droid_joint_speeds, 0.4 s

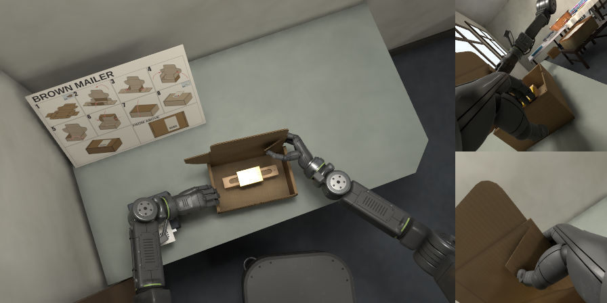R joints 29 9 -60 73 124 7 -10, 548 136 917, 16 97 -17, 99 -16 0, 22, tips 13 21 104, 17 55 105, 4 56 104, -10 54 102, -23 59 92. L joints 7 48 -15 69 117 -77 -104, 414 320 829, 10 -44 -89, -18 88 -45, 44, tips 13 -11 105, 18 -68 106, 3 -68 105, -11 -69 102, -23 -70 91. Torso joints 798. Base. Camera 321 278 2092, 18 -2 -98, -8 -100 1

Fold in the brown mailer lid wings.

[0.00, 0.00, 0.00, -0.01, 0.00, -0.01, 0.00, 1.00, 0.000, 0.023, -0.006, 0.000, -0.020, -0.006, 0.000, -0.015, -0.003, 0.000, -0.015, -0.002, 0.000, -0.003, 0.000, 0.00, 0.00, 0.00, 0.00, 0.00, 0.00, 0.00, 0.63, 0.000, 0.000, 0.000, 0.000, 0.000, 0.000, 0.000, 0.000, 0.000, 0.000, 0.000, 0.000, 0.000, 0.000, 0.000, 0.000, 0.000, 0.000, 0.000]
